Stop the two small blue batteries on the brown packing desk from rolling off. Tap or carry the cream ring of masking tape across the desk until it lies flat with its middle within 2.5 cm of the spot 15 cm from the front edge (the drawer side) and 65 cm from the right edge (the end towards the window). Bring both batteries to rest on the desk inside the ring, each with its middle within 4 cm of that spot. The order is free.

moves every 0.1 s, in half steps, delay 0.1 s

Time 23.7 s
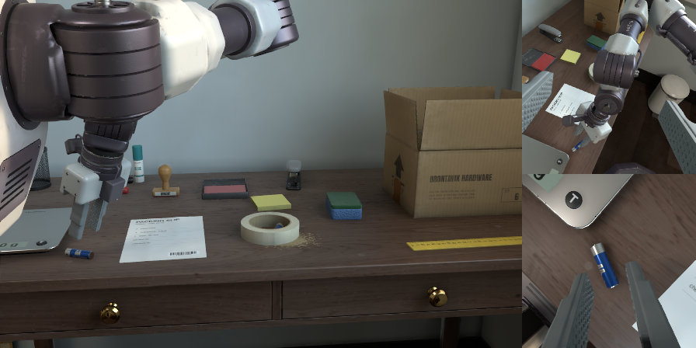C515 R422585460466593518545499589031e501495460 L410479442580550535536508407104e299467426

hold
hold
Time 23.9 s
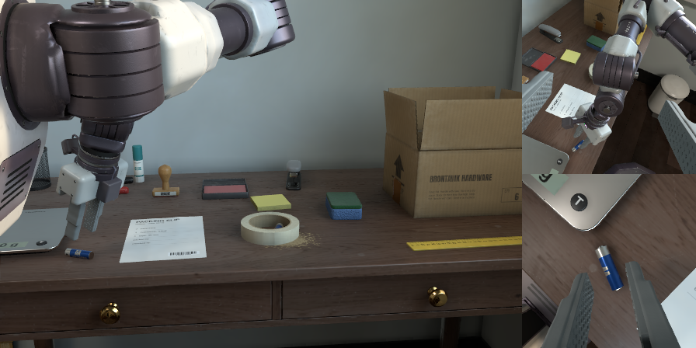C515 R421585459466592517545500589031e499495461 L410479442580550535536508407104e299467426

hold
hold
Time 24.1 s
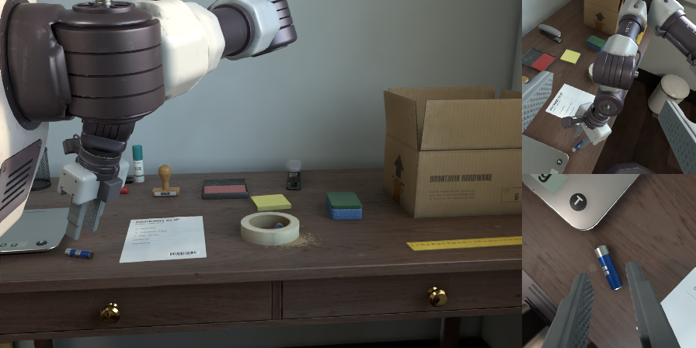C515 R421585460466592517545500589031e500495461 L410479442580550535536508407104e299467426

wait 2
R503500499
hold
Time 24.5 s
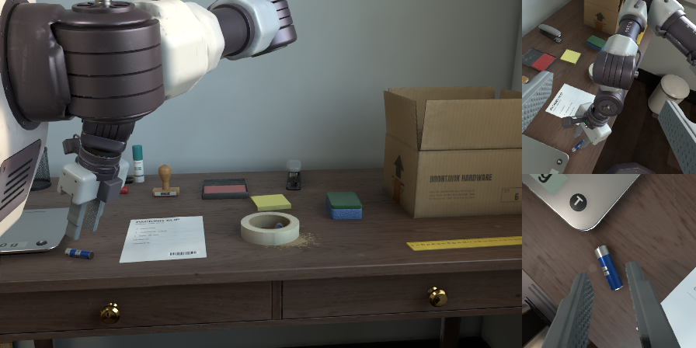C515 R421585460466592517545500589031e500495461 L410479442580550535536508407104e299467426

hold
hold
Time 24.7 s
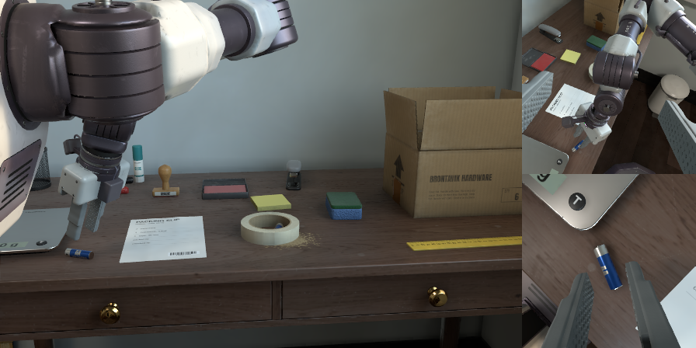C515 R422585460466592517545500589031e500495461 L410479442580550535536508407104e299467426

R495514496
R491530495
R488540498e481532512
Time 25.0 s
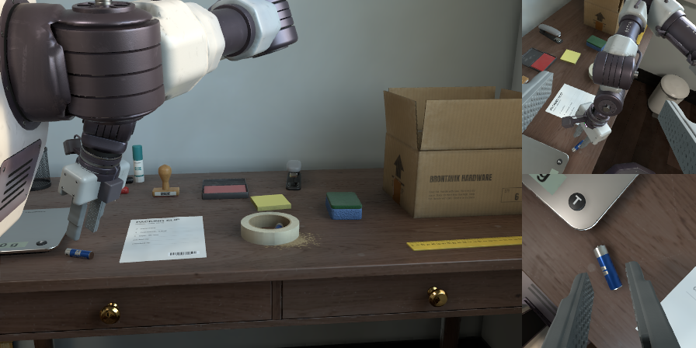C515 R421585460466592517545500589031e500496461 L410479442580550535536508407104e299467426

R488538504
R490532505
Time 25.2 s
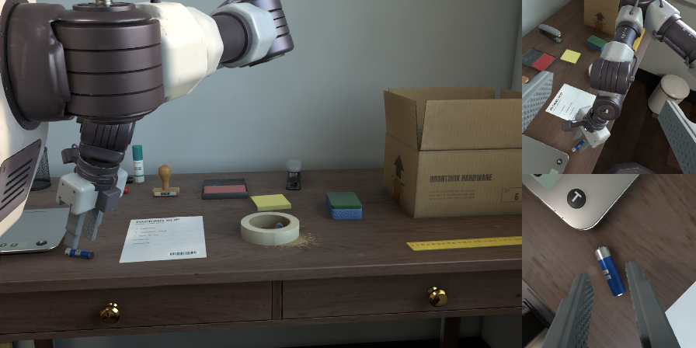C515 R420590459466592517545500589031e498499462 L410479442580550535536508407104e299467426

R491522501500500500478
R494514500
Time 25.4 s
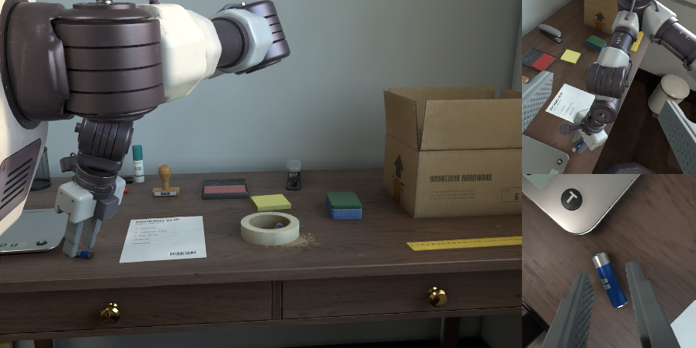C515 R419593460466592517545500589031e497502463 L410479442580550535536508407104e299467426

hold
R500504500
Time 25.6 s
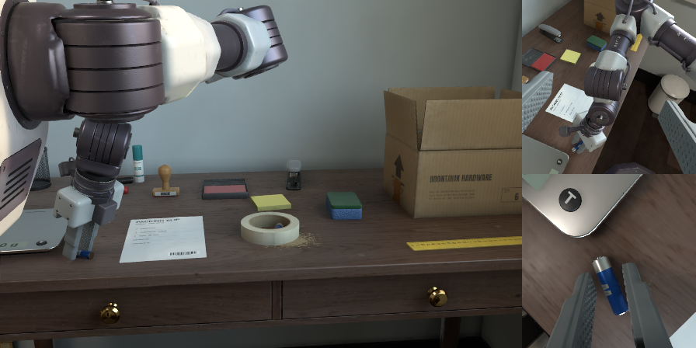C515 R418595460466592517545500589022e496503463 L410479442580550535536508407104e299467426

hold
hold
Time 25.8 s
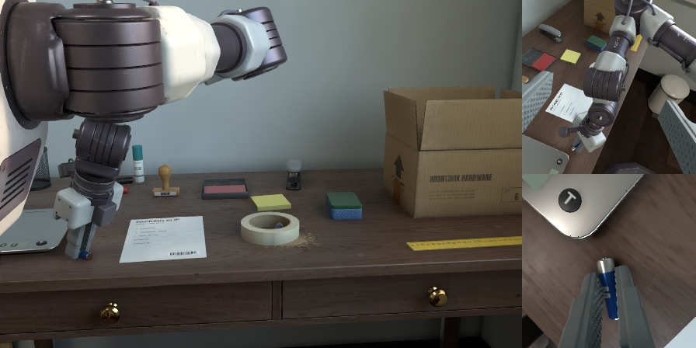C515 R418595460466592517545500589014e496504463 L410479442580550535536508407104e299467426

R501500498
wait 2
R501482498
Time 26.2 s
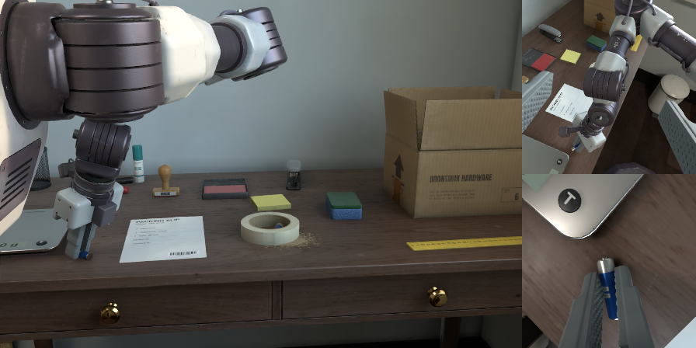C515 R418595460466592517545500589013e496504463 L410479442580550535536508407104e299467426

R504464500
R519444505502510501500
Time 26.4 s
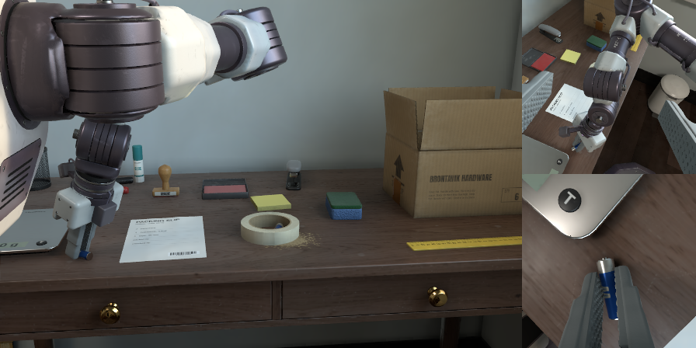C515 R418595460466592517545500589013e496503463 L410479442580550535536508407104e299467426

R541438511502520501500
R561452519500530500500
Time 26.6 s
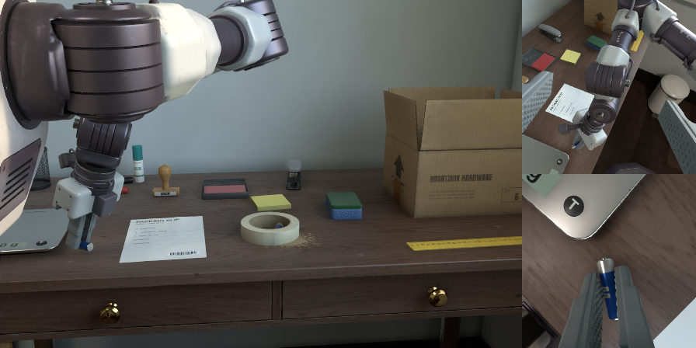C515 R418591461466592517546500589013e497499463 L410479442580550535536508407104e299467426

R574474523500536500500
R582492526500540500500e556486465
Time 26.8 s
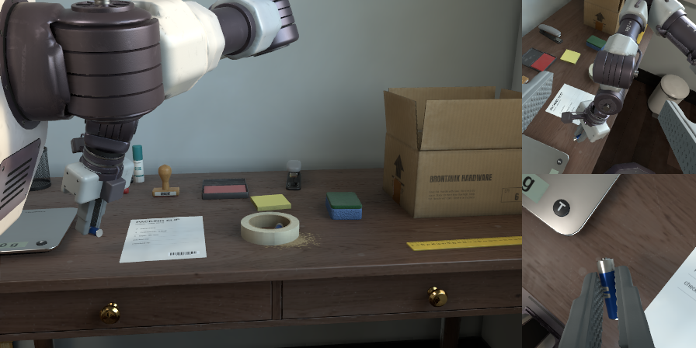C515 R425584463468592522555500583013e502494460 L410479442580550535536508407104e299467426

R584498527501540498500
R584500527501540498500
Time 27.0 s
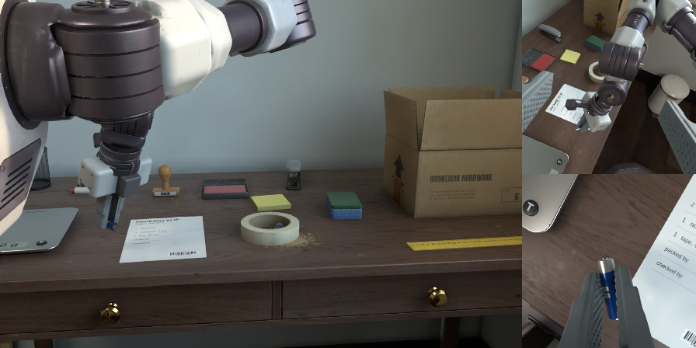C515 R433583465471592526566500575013e508493456 L410479442580550535536508407104e299467426

R582500526500540500500
R583500524500540500500
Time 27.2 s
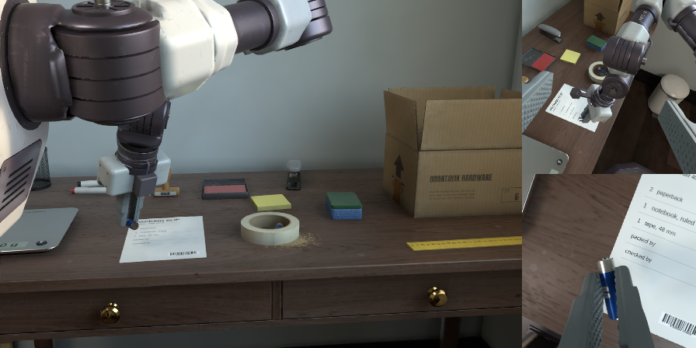C515 R441583468475592529576500565013e514492452 L410479442580550535536508407104e299467426

R583502524500540500500
R583500524501538498500
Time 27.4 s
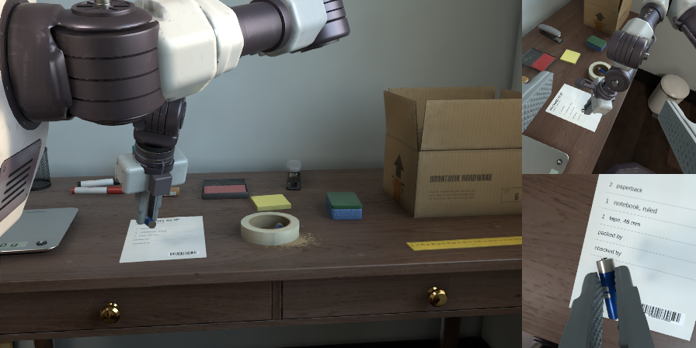C515 R449583471479592532584500554013e520493448 L410479442580550535536508407104e299467426

R581500524501538498500e540500462
R583500524501540498500e537500463
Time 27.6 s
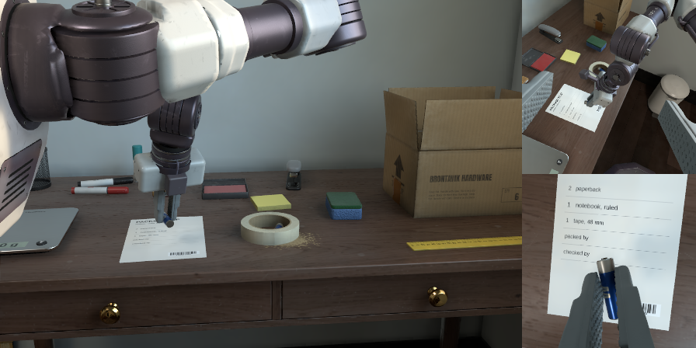C515 R458584473483592535590500543013e524494444 L411479442580550535536508407104e299467426

R583500524500540500500e533502463
R583500524500540500500
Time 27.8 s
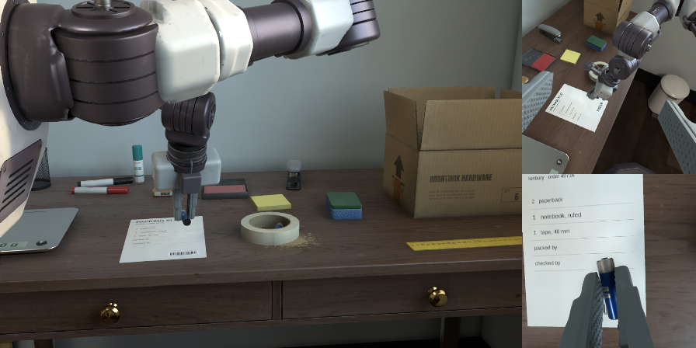C515 R466584476489592537595500530013e528494439 L411479442580550535536508407104e299467426

R583500523500540500500
R583500523501538498500
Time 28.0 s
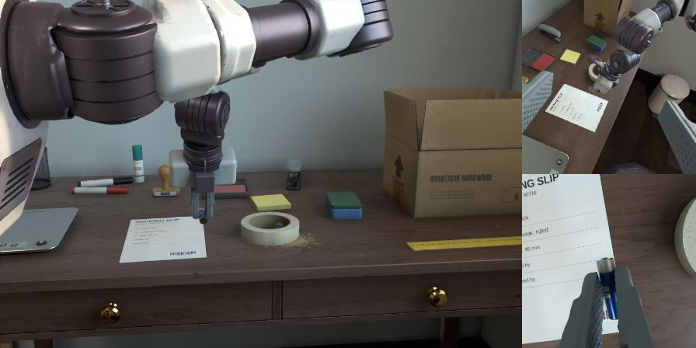C515 R474584478493592538599500516013e532494435 L411479442580550535536508407104e299467426

R583500524501538498500
R583500524501536498500
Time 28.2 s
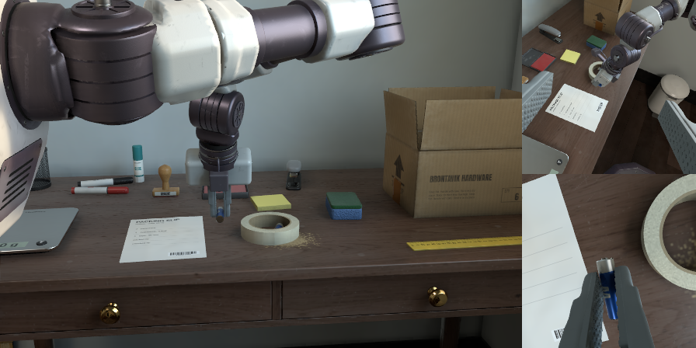C515 R481584480497592538600500506013e535495432 L411479442580550535536508407104e299467426

R582498522503532499500
R568498517503522499500
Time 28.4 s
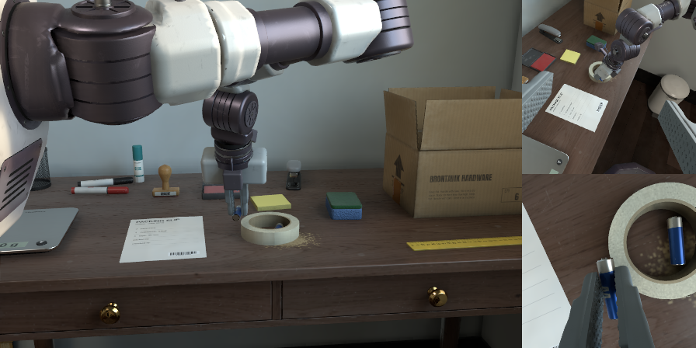C515 R491584483504592538600500491013e537496429 L411479442580550535536508407104e299467426

R549498512e511504481
R525498507500502500500e506498489
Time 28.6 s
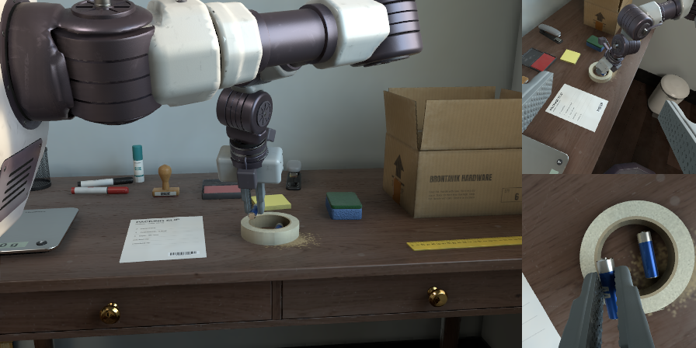C515 R499584485507592538598500482013e539497425 L411479442579550535536508407104e299467426

hold
hold
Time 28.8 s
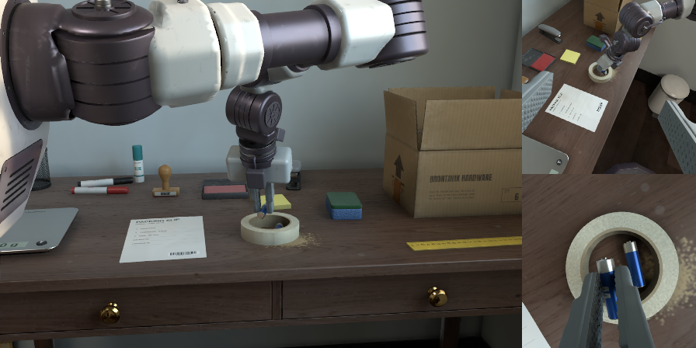C515 R501585486508592538598500481013e540497424 L411479442579550535536508407104e299467426

hold
hold
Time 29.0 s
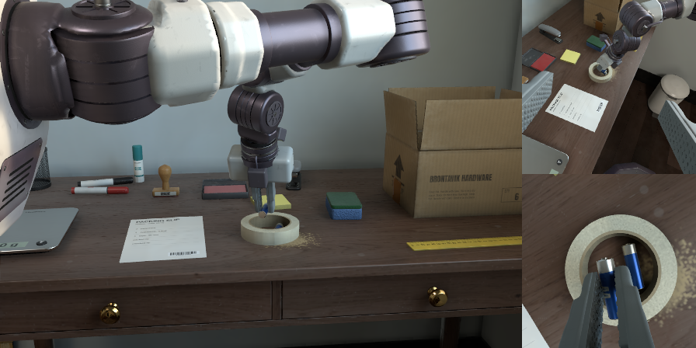C515 R502584486507592538598500481013e540497424 L411479442579550535536508407104e299467426

hold
hold
R497498497
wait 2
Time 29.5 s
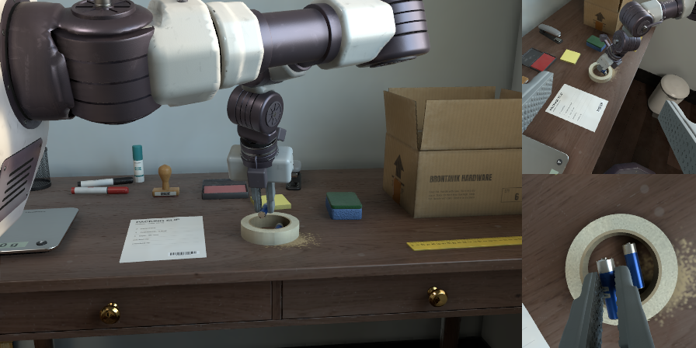C515 R502584486507592538598500481013e540497424 L411479442579550535536508407104e299467426

hold
R499508504500504500500
R501520509500508500500
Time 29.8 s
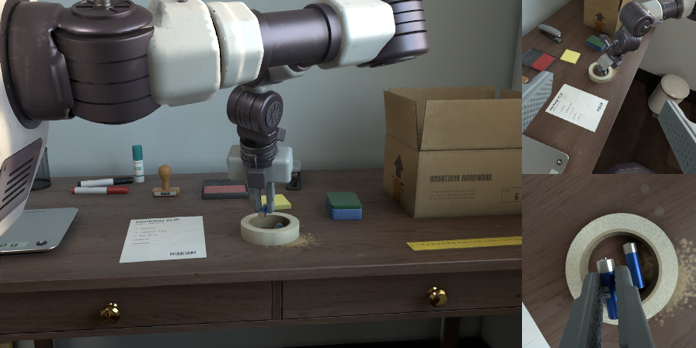C515 R502584486507592538598500481013e540497424 L411479442579550535536508407104e299467426

R498530510498510499500
R497534509
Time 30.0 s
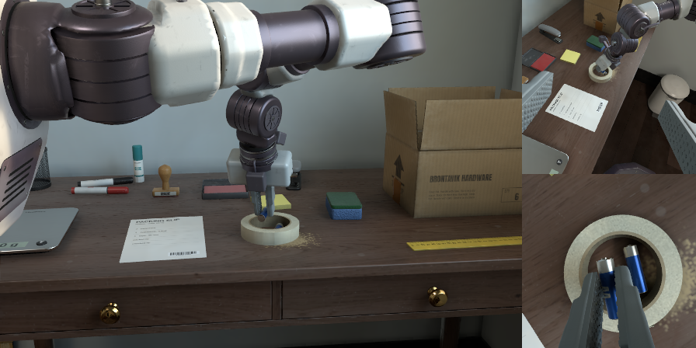C515 R502586487508592538598500478013e539497425 L411479442579550535536508407104e299467426

R494532504500504500500
R497528501
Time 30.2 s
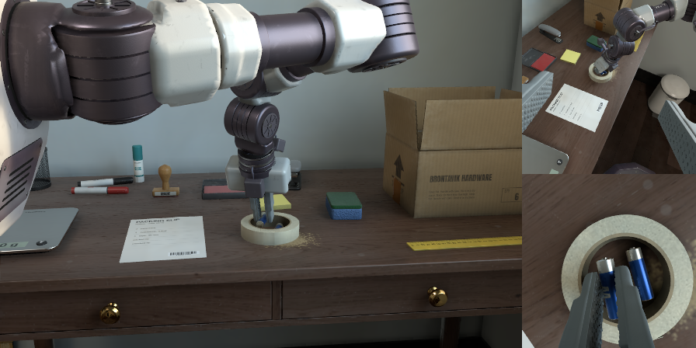C515 R502591488510593536597499476013e538498428 L411479442579550535536508407104e299467426

R496520499
R499514497502500501510
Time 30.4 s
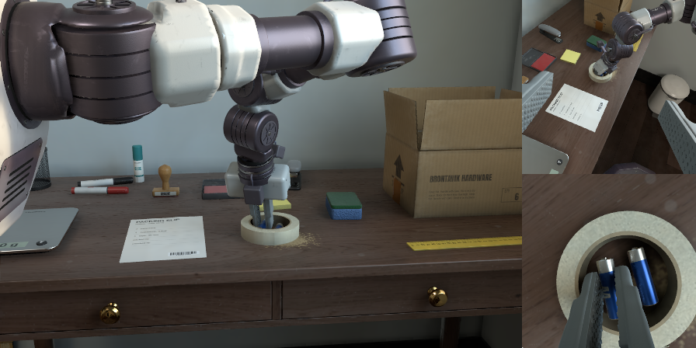C515 R501594489510593537597500475013e537500429 L411479442579550535536508407104e299467426

R499506497500500500506
hold
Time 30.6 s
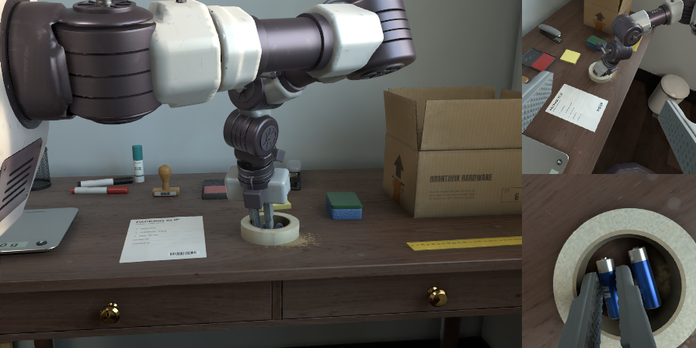C515 R501595488510592537597500475018e537501429 L411479442579550535536508407104e299467426

hold
hold
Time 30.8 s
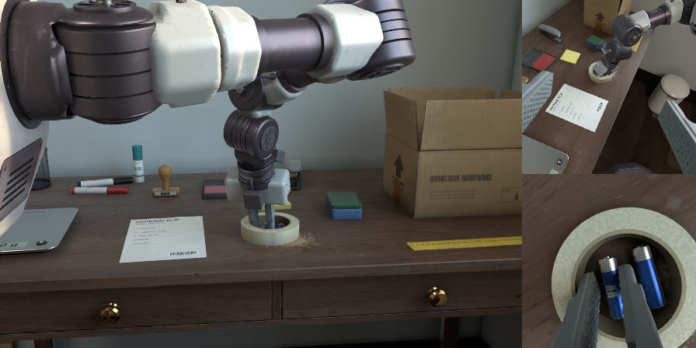C515 R501595488510593536597500475019e537501429 L411479442579550535536508407104e299467426

hold
hold
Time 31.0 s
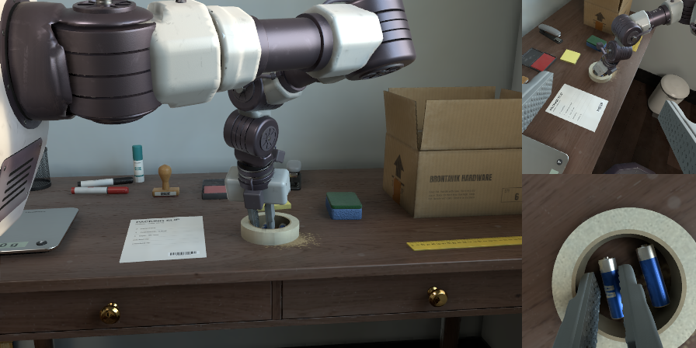C515 R501595488510593536597500475019e537501429 L411479442579550535536508407104e299467426

hold
hold
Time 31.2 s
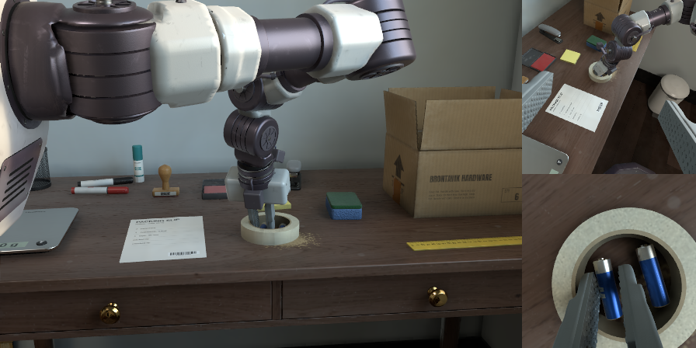C515 R501595488510593536597500475019e537501429 L411479442579550535536508407104e299467426

hold
R499484497
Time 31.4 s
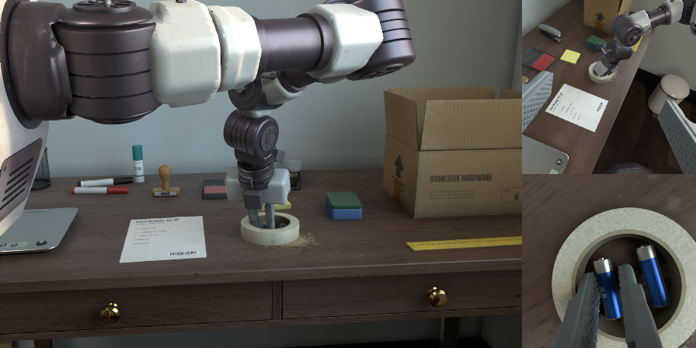C515 R501595488510593536597500475019e537501429 L411479442579550535536508407104e299467426

R499468497
R497446497
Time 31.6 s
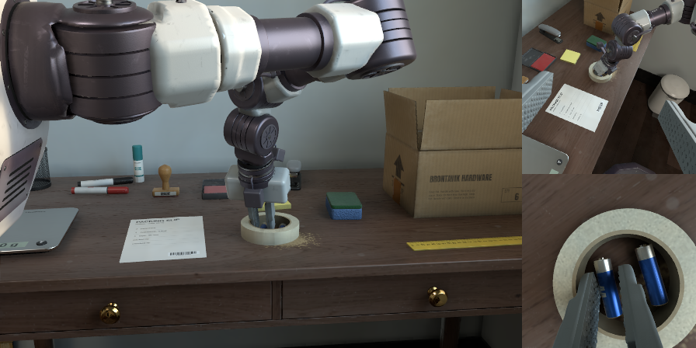C515 R501594488510593536597500475019e537501429 L411479442579550535536508407104e299467426

R495430492500500500540e501466492
R492416482500500500540e502462488
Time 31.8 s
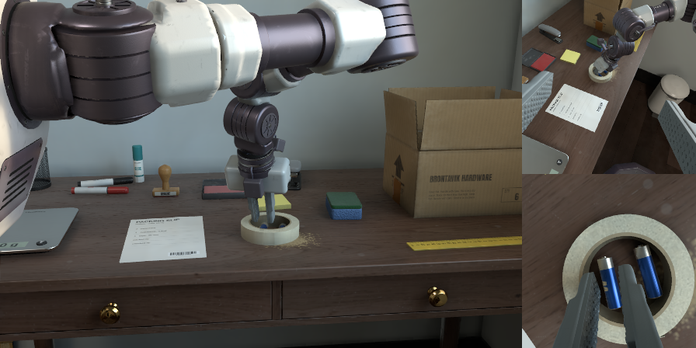C515 R501588488509593537597500475019e538499428 L411479442579550535536508407104e299467426

R489410472500500500540e504458482
R489416466500500500540
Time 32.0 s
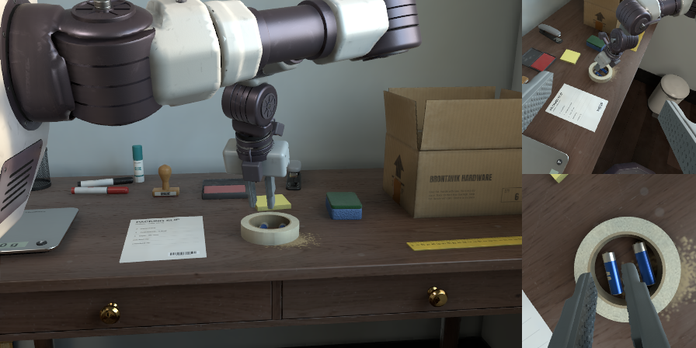C515 R500580486509593537597500475028e538495426 L411479442579550535536508407104e299467426

R489426466501500498537
R491446473e496466492
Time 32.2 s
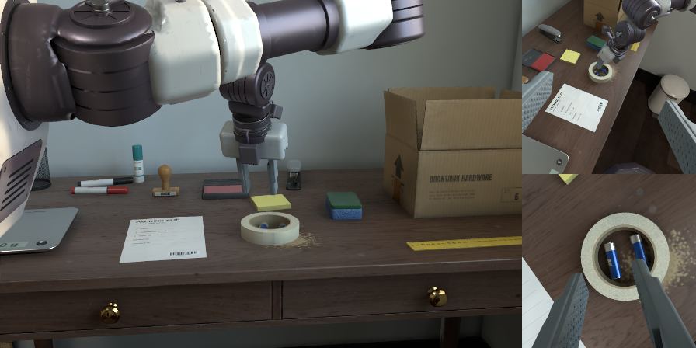C515 R499572483509592537597500475046e539491424 L411479442580550535536508407104e299467426

R492464480e495468496
R496482488
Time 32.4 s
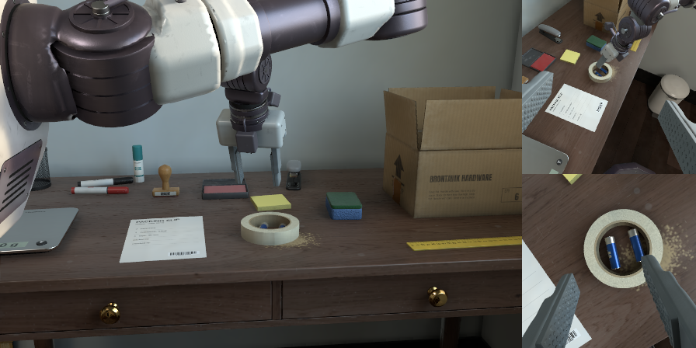C515 R499567481510592538597500475064e539488423 L411479442580550535536508407104e299467426

hold
R499498497
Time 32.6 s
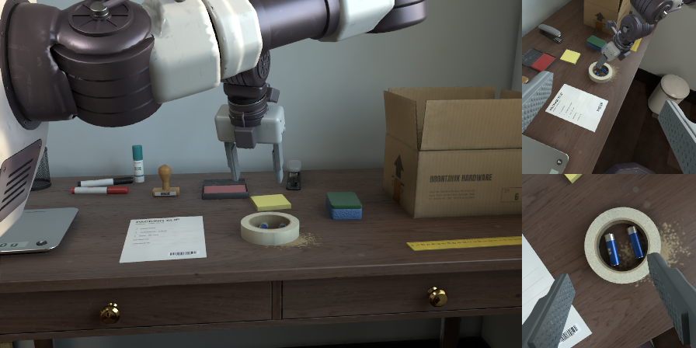C515 R498565480510592537597500475070e539486422 L411479442580550535536508407104e299467426

R498498499
hold
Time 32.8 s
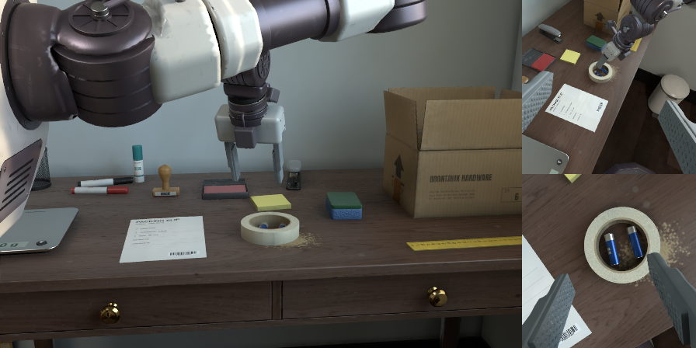C515 R498566480510592537597500475070e539486422 L411479442579550535536508407104e299467426

hold
hold
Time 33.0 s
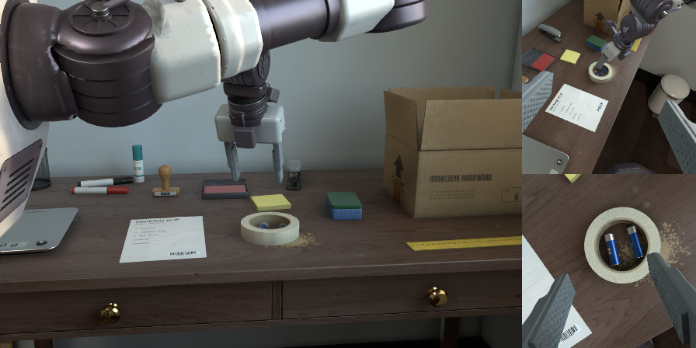C515 R498566480510592537597500475070e539486422 L411479442579550535536508407104e299467426

hold
hold
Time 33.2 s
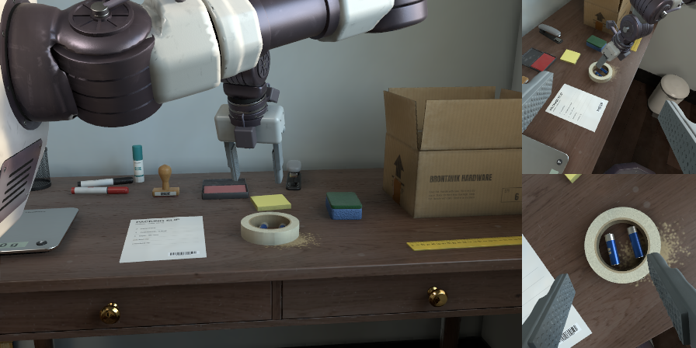C515 R498565480510592537597500475070e539486422 L411479442579550535536508407104e299467426

hold
hold
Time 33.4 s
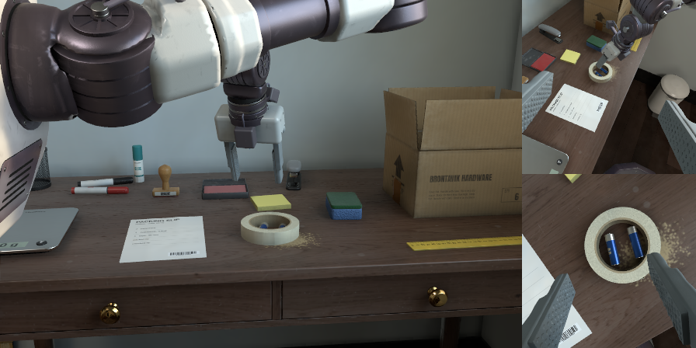C515 R498566480510592537597500475070e539486422 L411479442579550535536508407104e299467426

done
